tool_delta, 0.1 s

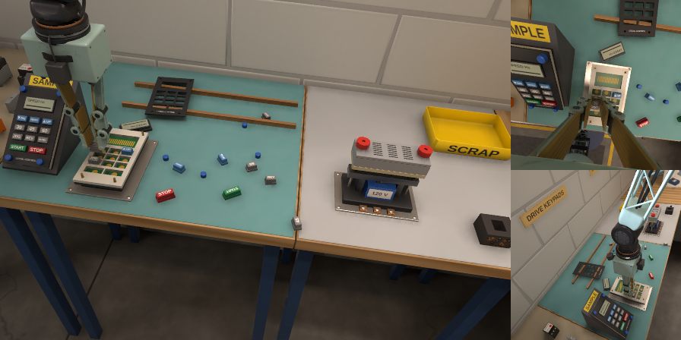R -309 582 674, 1 100 0, 99 -1 -13, 21. Camera 669, 5 70 71, 100 -6 0

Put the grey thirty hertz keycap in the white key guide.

R500500500501500500494
